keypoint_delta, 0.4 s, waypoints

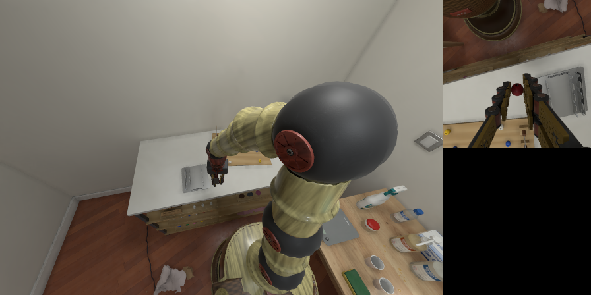R -17 714 354, 0 100 1, -100 0 2, 21. Base. Head -11 51. Camera 1746, 0 77 63, 100 0 0

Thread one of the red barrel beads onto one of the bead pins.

R500500501494501501506501501 B536500500
